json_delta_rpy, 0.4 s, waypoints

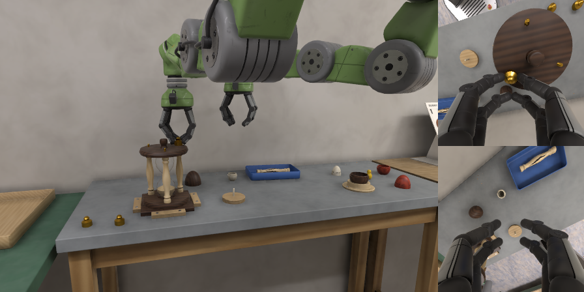R 593 -175 227, 0 1 -100, -82 -58 0, 32, tips 19 -24 146, 18 24 146, -18 24 146, -18 -23 146. L 627 30 187, 0 0 -100, 63 78 0, 18, tips 19 16 147, 18 -18 147, -18 -6 143, -18 8 144. Base. Camera -131 440 334, 79 -58 -20, -60 -80 -1

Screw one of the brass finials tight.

{"right": {"position": {"x": 0.2, "y": 0.3, "z": 0.0}, "thumb": {"thumb_x": 0.0, "thumb_y": -0.7, "thumb_z": 0.1}, "index": {"index_x": 0.0, "index_y": -0.1, "index_z": 0.0}, "middle": {"middle_x": 0.0, "middle_y": -0.5, "middle_z": -0.1}, "ring": {"ring_x": 0.0, "ring_y": 0.8, "ring_z": -0.1}}, "left": {"position": {"x": -14.8, "y": -6.5, "z": 0.0}, "rotation": {"roll": 0.0, "pitch": 0.2, "yaw": -55.0}, "grip": 0.03, "thumb": {"thumb_x": -0.3, "thumb_y": -10.8, "thumb_z": -4.9}, "index": {"index_x": 0.0, "index_y": 16.1, "index_z": -6.1}, "middle": {"middle_x": 0.0, "middle_y": 5.0, "middle_z": -3.1}, "ring": {"ring_x": 0.0, "ring_y": -5.5, "ring_z": -2.9}}, "base": {"forward": 0.1, "left": 0.2, "turn_left": 0.0}}
